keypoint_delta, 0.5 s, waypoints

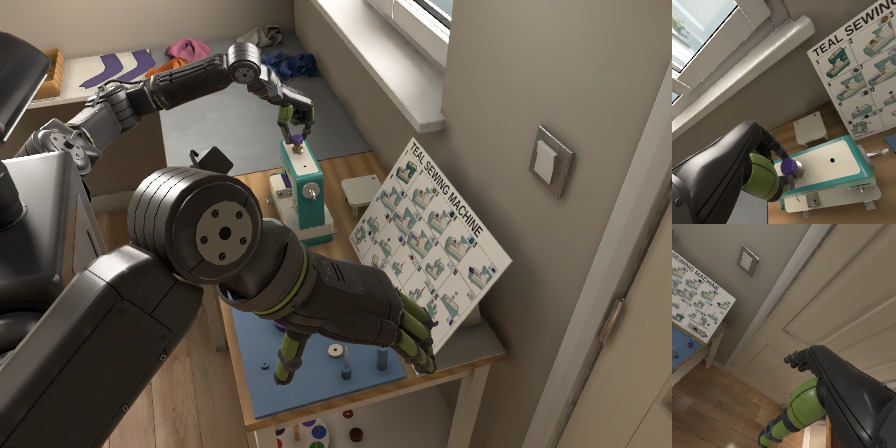R 6 418 314, 0 100 0, 96 0 29, 96, tips 15 -12 123, 21 106 124, 4 106 125, -13 107 122, -28 104 102. L -98 682 1126, -2 100 0, -86 -1 -51, 9, tips 15 -29 124, 15 -63 125, 6 -44 68, -10 -40 60, -21 -39 54. Base. Camera 930, -1 64 77, 100 1 0

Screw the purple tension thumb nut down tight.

R501500500499501500499501500 L499499498509500524496500479t502480494i503518493m500499496r500499497l500499497 B500500500
